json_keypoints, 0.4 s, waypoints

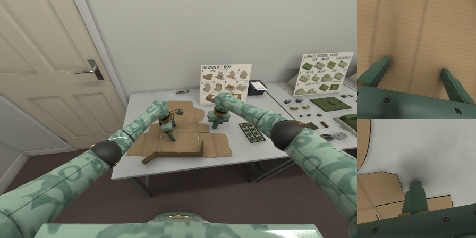R 581 -221 820, 0 -1 -100, 0 -100 1, 0. L 543 28 817, -1 -31 -95, -100 2 0, 95. Base. Head 0 49. Camera 132 0 1400, 66 0 -75, 0 -100 0
{"right": {"points": [581.1, -220.9, 940.0, 580.9, -211.5, 820.0, 581.0, -231.5, 820.1]}, "left": {"points": [543.7, 64.5, 931.2, 485.5, 29.0, 817.0, 600.5, 26.3, 817.1]}, "base": [0.0, 0.0, 0.000], "head": [0.002, 0.849]}

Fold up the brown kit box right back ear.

{"right": {"points": [584.4, -220.2, 936.6, 583.9, -210.7, 816.6, 584.0, -230.9, 816.7]}, "left": {"points": [540.7, 65.4, 915.2, 482.2, 30.9, 800.5, 598.2, 28.1, 800.8]}}
